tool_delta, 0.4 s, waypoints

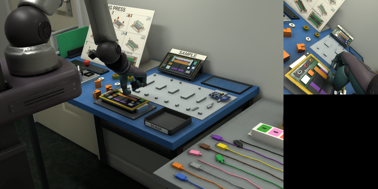R -82 585 1276, -1 100 5, 60 -3 80, 4, tips 17 33 107, 18 61 107, 6 43 74, -10 40 66, -22 39 60. Base. Camera 617, -3 42 91, 100 8 0

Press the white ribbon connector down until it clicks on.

R499504503498500500500t500500500i500500500m499500501r500500499l501500500
